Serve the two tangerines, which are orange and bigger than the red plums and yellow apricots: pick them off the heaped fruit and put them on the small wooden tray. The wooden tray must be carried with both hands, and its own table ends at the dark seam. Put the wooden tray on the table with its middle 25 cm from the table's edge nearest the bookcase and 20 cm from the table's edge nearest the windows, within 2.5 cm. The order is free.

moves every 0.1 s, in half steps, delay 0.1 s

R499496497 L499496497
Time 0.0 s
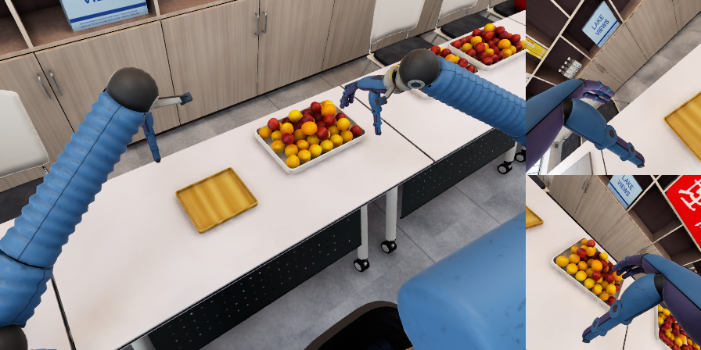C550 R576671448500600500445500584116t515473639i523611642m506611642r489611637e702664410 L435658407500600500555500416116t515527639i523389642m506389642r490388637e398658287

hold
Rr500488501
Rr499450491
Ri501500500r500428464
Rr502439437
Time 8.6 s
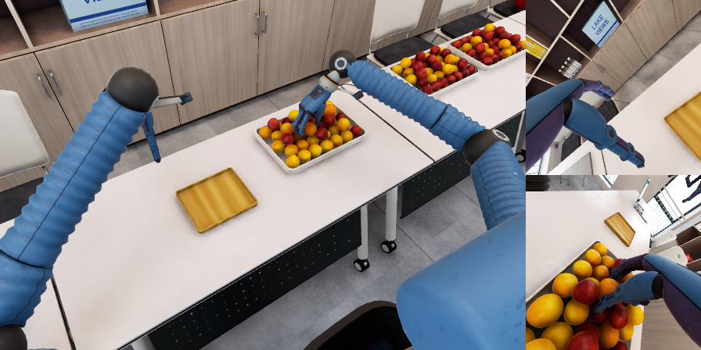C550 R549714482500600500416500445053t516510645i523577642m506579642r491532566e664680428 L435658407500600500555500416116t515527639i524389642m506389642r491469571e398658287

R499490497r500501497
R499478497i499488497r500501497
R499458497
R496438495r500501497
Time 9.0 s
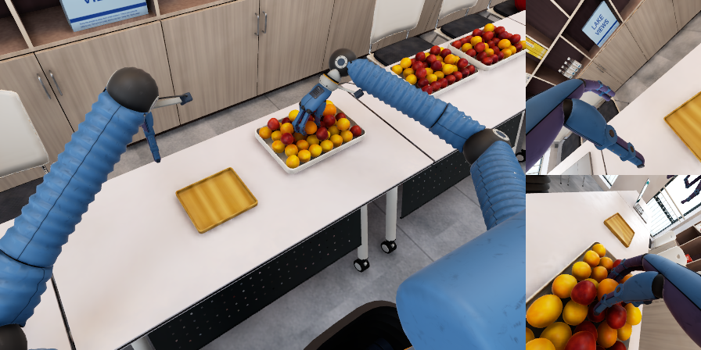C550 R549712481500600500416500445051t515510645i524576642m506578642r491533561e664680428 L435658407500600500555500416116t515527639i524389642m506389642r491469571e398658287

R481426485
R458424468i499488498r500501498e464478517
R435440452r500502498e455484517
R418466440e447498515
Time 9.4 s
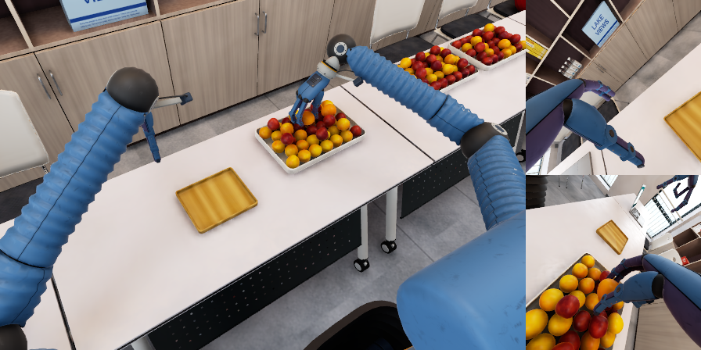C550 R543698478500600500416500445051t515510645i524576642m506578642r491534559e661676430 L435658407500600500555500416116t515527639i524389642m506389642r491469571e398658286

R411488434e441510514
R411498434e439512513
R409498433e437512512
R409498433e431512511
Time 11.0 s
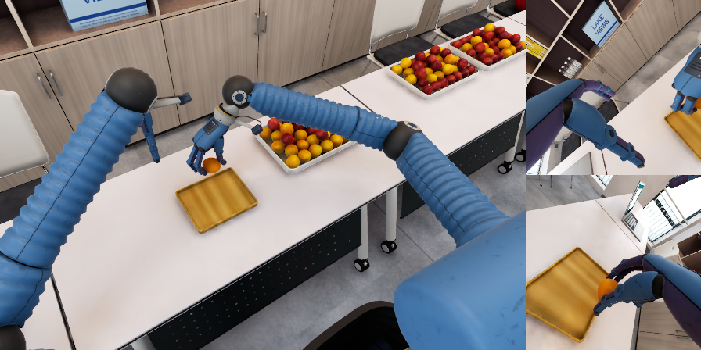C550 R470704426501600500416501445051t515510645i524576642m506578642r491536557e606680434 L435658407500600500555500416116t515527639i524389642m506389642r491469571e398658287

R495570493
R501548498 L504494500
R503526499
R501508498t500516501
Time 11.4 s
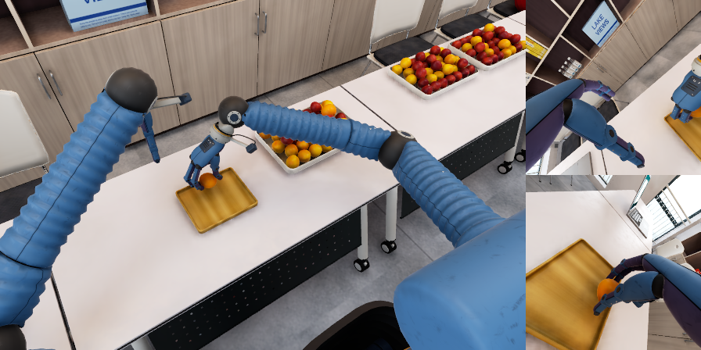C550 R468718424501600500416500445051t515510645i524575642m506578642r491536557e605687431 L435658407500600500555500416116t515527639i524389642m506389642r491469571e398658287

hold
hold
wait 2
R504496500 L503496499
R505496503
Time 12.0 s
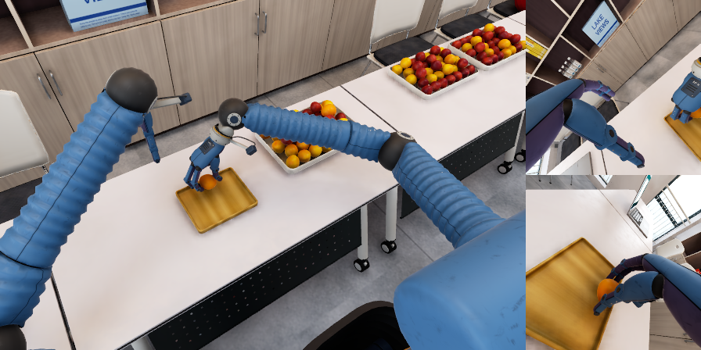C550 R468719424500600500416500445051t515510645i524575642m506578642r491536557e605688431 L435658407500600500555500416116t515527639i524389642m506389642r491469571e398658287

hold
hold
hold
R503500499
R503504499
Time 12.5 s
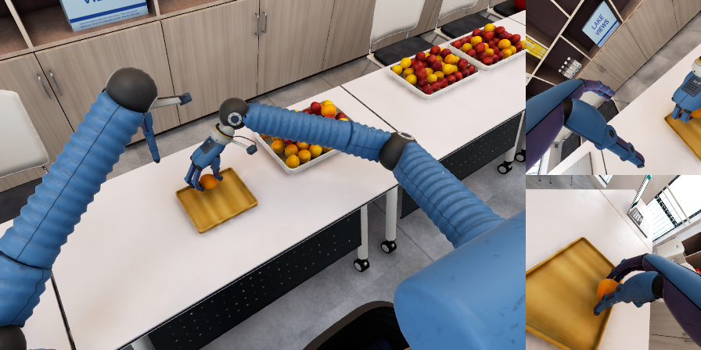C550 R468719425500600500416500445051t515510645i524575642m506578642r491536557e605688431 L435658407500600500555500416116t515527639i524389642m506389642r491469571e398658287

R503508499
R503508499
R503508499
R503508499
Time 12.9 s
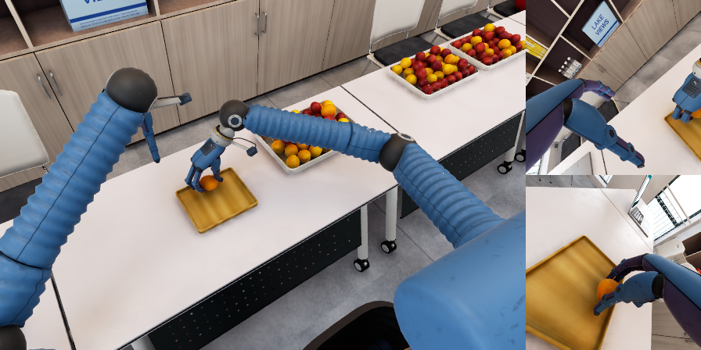C550 R468721425500600500416500445051t515510645i524575642m506578642r491536557e605689431 L435658407500600500555500416116t515527639i524389642m506389642r491469571e398658287

R503508499
R503508499
R501508498
R503496499
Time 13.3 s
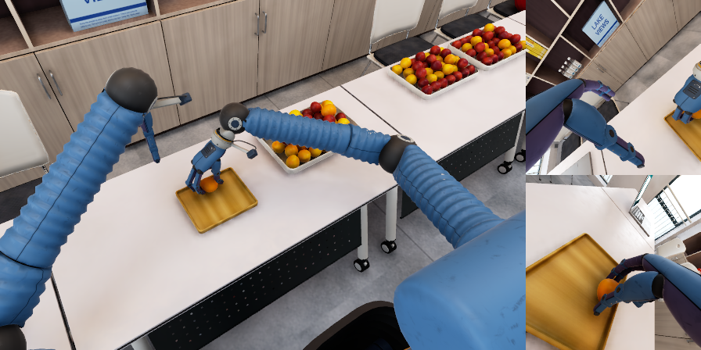C550 R468723425500600500416500445051t515510645i524575642m506578642r491536557e606690431 L435658407500600500555500416116t515527639i524389642m506389642r491469571e398658287

hold
hold
Rt500515501i499490498m499489497
hold
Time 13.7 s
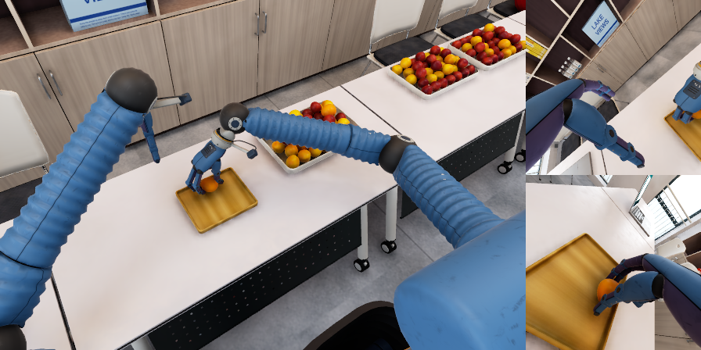C550 R468723425500600500416500445051t515510645i524575642m506578642r491536557e606690431 L435658407500600500555500416116t515527639i524389642m506389642r491469571e398658287

hold
Rt500510501i499493499m500493499 Lt500498501i500502500m500502500
Rt500502500i500498500m500498500 Lt500495502i500506500m500506500
Rt500499500i500501500m501500500 Lt500492502i500509500m500509500
Rm500500499 Lt500490502i500510500m500511500
Rm500501499 Lt500490502i500510500m500511500
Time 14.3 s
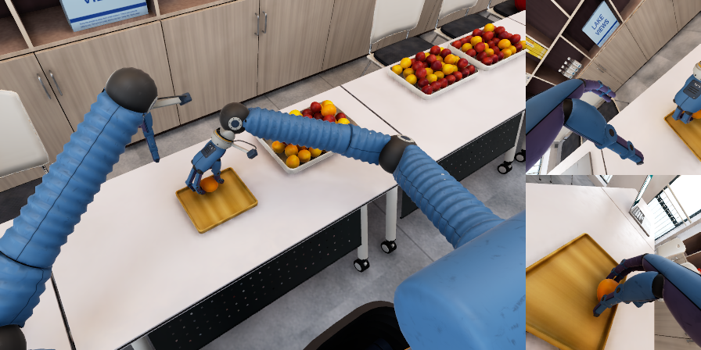C550 R468723425500600500416500445055t515507644i524576643m506579643r491536557e606690431 L435658407500600500555500416112t515522641i524395642m506395642r491469571e398658287

Rt500501500i500501499 Lt499492502i500510500m500511500
Rt500498500i500503500m500503500 Lt500490500i500511500m500510500
Rt500492499i500509500m500507500r500498505 Li500511500m500510500
Rt500487497i500511500m500511500r500498506 Lt500495499i500511500m500511500
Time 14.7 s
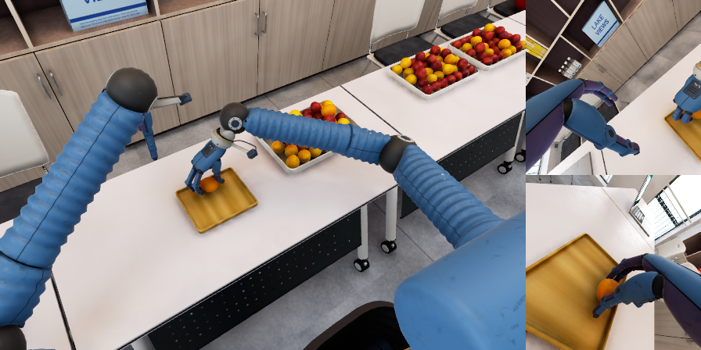C550 R468723425500600500416500445059t515506644i524579642m506581642r491536557e606690431 L435658407500600500555500416086t515510643i524409642m506409642r491469571e398658287

Rt500487497m500507500r500498507 Lt500495500i500511500m500511500
R501496498t500494498i500503500m500502500r500499507 Lt500493499i500511500m500511500
Rt500500499m500498500r500498506 Lt500491499i500511500m500511500
Rt500502500r500498505 Lt500493501i500511500m500511500
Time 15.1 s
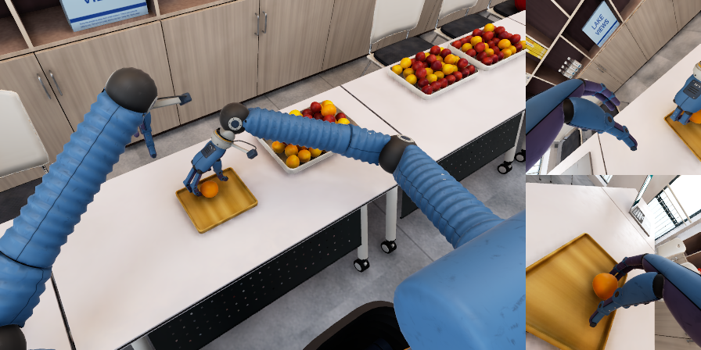C550 R468723425500600500416500445082t515492642i524589642m506590642r491533566e606690431 L435658407500600500555500416065t515503643i524423642m506423642r491469571e398658287

Lt500492501i500505500m500505500
Rr500500501 Lt500491501i500505500m500505500
Lt500489501i500504500m500504500
Lt500489501
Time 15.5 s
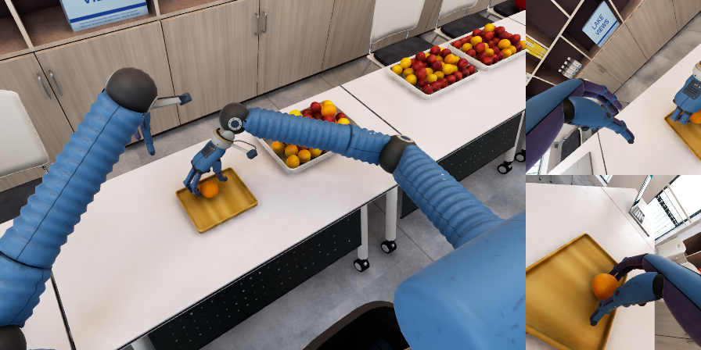C550 R468723425500600500416500445079t515495642i524589643m506588642r491531570e606690431 L435658407500600500555500416046t515494644i524433642m506433642r491469571e398658287

Lt500498501
Lt500489501i499506498m500506498r500500498
Lt500499500i500499500m501500500r501500500
Lt500498499i500498500
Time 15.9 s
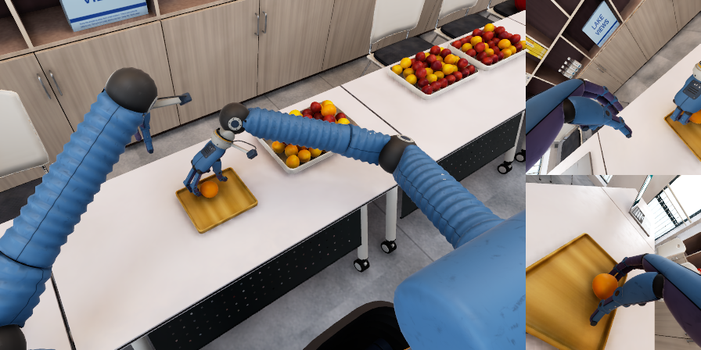C550 R468723425500600500416500445079t515495642i524589643m506588642r491531570e606690431 L435658407500600500555500416032t515484645i524438642m506437642r491469570e398658287

Lt500501499r500500501
Lm500499500
hold
R502492501
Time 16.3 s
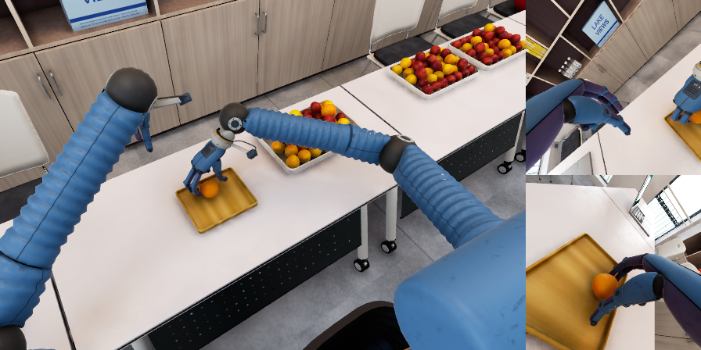C550 R468723425500600500416500445079t515495642i524589643m506588642r491531570e606690431 L435658407500600500555500416030t515481644i524436642m507436642r491469571e398658287

R502482501
R503464499
R503444499
R504424500
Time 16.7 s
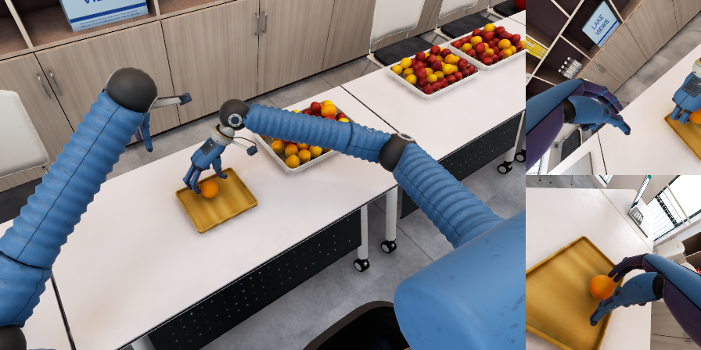C550 R468718425500600500416500445079t515495642i524589643m506588642r491531570e605689431 L435658407500600500555500416029t515481644i524436642m507436642r491469571e398658287

R511406506e494458511
R523398517e504452514
R546408533e525458513
R563428547
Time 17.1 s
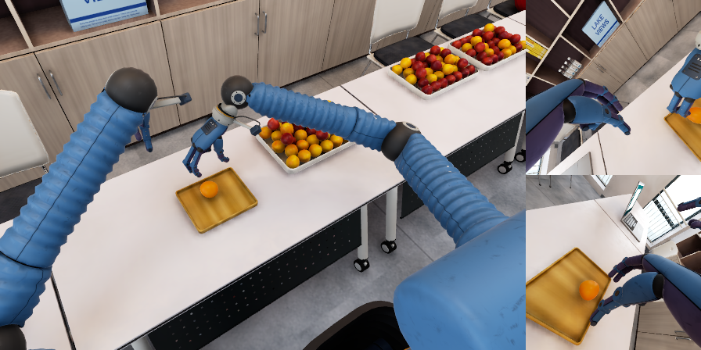C550 R471700427500600500416500445079t515495642i524589643m506588642r491531570e605680433 L435658407500600500555500416029t515481644i524436642m507436642r491469571e398658287

R577452559
R584476568
R589492570e569500503
R589498570e567498502
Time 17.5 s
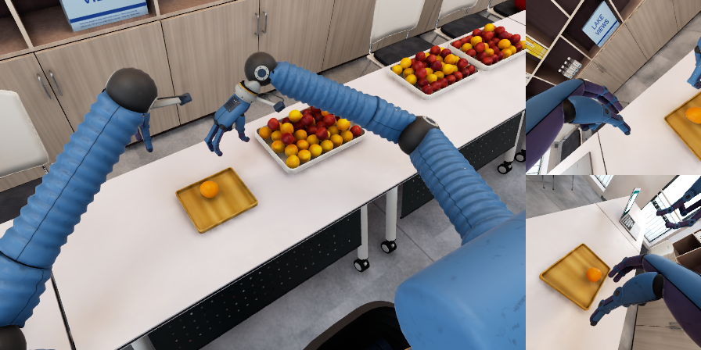C550 R487692440500600500416500445079t515495642i524589643m506588642r491531570e617676435 L435658407500600500555500416029t515481644i524436642m507436642r491469571e398658287

R590498569e566500499
R588500568e560502498
R587500567e556500496
R587500567e553500494
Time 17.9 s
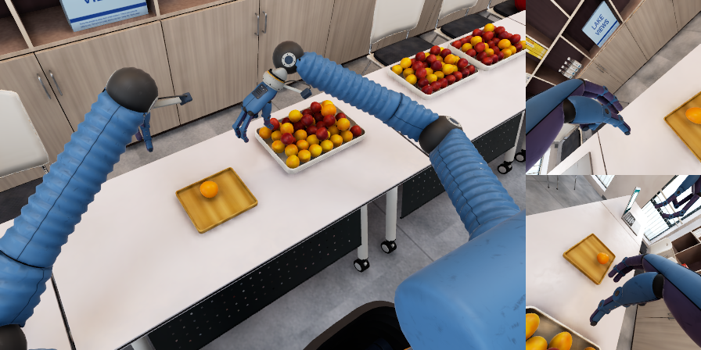C550 R505692455500600500416500445079t515495642i524589643m506588642r491531570e632676435 L435658407500600500555500416029t515481644i524436642m507436642r491469571e398658287

R588498570e551498493
R588500570e547496493
R587502567e544496494
R586500569e540498492
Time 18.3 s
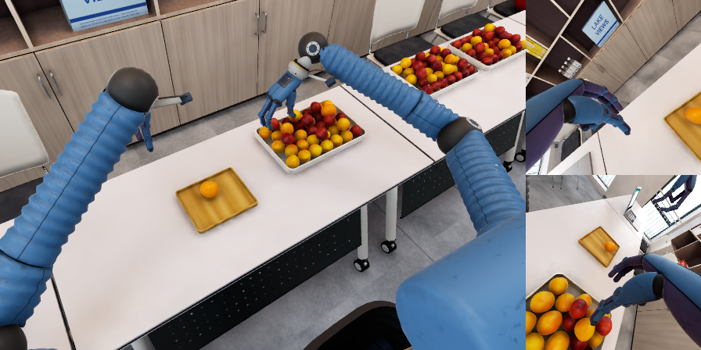C550 R524693469500600500416500445079t515495642i524589643m506588642r491531570e645675434 L435658407500600500555500416029t515481644i524436642m507436642r491469571e398658287

R588500568e535496494
R587498567e531492494
R587498567e525492495
R586500569e523494494
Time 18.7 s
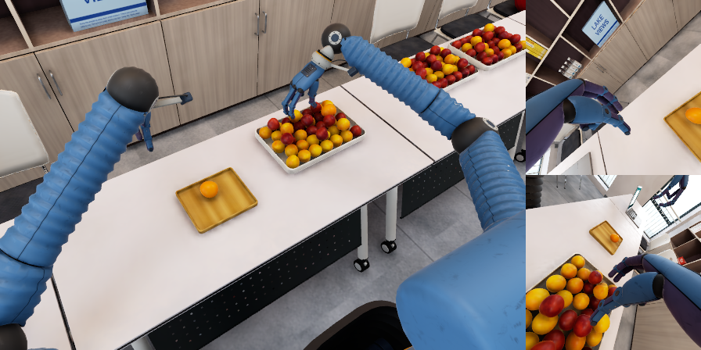C550 R542694484500600500416500445079t515495642i524589643m506588642r491531570e654673432 L435658407500600500555500416029t515481644i524436642m507436642r491469571e398658287

R585500566e517494498
R583498565e513492498
R575496558e507492499
R563496547e502492501
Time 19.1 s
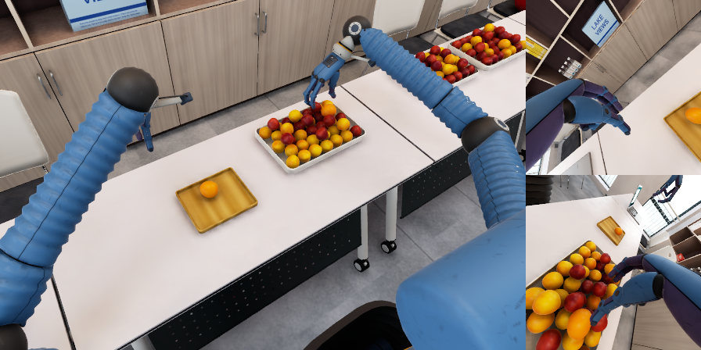C550 R560695498500600500416499445079t515495642i524589643m506588642r491531570e660672431 L435658407500600500555500416029t515481644i524436642m507436642r491469571e398658287

R546498533
R529496522
R513496509
hold
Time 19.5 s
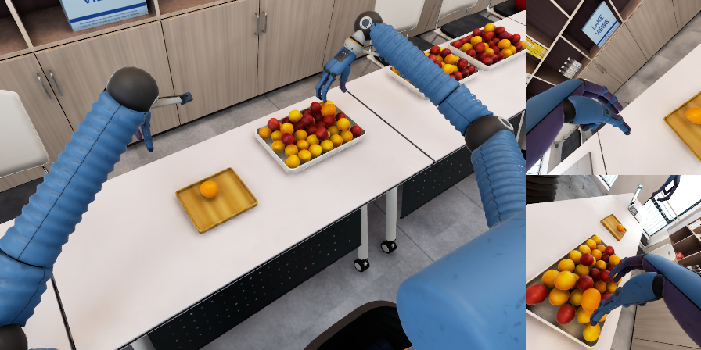C550 R568695505500600500416500445079t515495642i524589643m506588642r491531570e662670431 L435658407500600500555500416029t515481644i524436642m507436642r491469571e398658287

hold
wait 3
R496496495 L498494495
L499494493
hold
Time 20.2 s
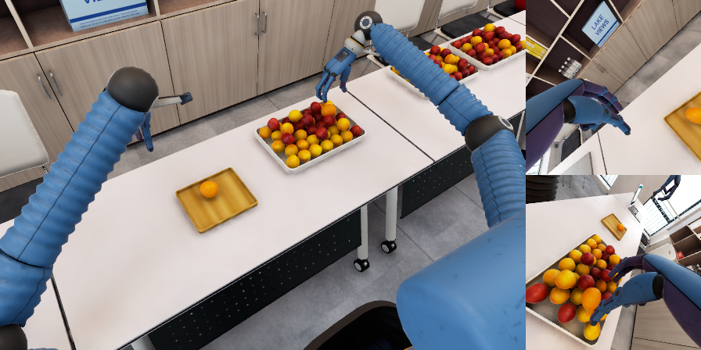C550 R568695505500600500416500445079t515495642i524589643m506588642r491531570e662670431 L435658407500600500555500416029t515481644i524436642m507436642r491469571e398658287

hold
hold
R499508497500502500500
R499524497500504500500 L499496497
R499544497500506500500
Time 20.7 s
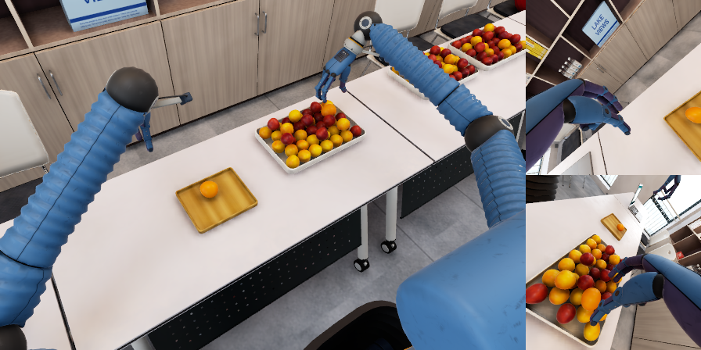C550 R568696505500600500416500446079t515495642i524589643m506588642r491531570e662671431 L435658406500600500555500416029t515481644i524436642m507436642r491469571e398658286

R499558497500508500500
R499562497
R499554497e497520496
R499540497
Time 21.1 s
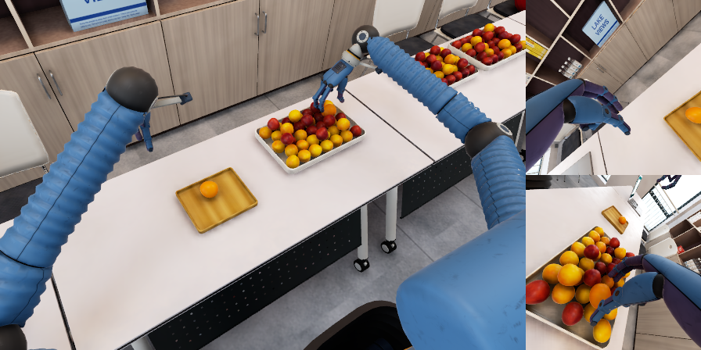C550 R568707505500600499414500449079t515495642i524589643m506588642r491531570e664676429 L435658407500600500555500416029t515481644i524436642m507436642r491469571e398658286

R499528497
hold
R499502497
hold
